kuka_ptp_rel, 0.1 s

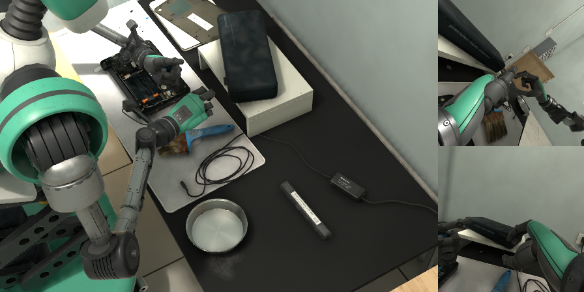R joints 29 23 -55 105 111 36 -69, 534 52 146, 57 48 -67, 79 -7 61, 32, tips 15 23 125, 24 70 125, 6 70 125, -10 40 66, -21 39 59. L joints 60 48 -76 61 2 73 129, 485 157 131, -43 -90 5, -90 43 -2, 0, tips 67 -94 80, 23 -42 59, 5 -41 60, -12 -35 50, -29 -44 57. Torso joints 6. Camera 126 -988 1412, 24 56 -79, 88 -47 -6

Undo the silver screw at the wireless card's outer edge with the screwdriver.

R: GRIP(31.6)
